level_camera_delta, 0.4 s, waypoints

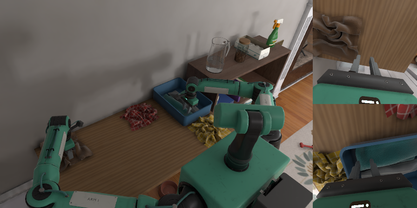R 229 1076 1175, -5 100 6, -61 -8 79, 30. L -382 1012 765, 0 100 0, 62 0 -78, 29. Base. Camera 1158, 3 66 75, 100 -4 0

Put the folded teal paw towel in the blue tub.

R501458521496500497532 L500500500 B500500500
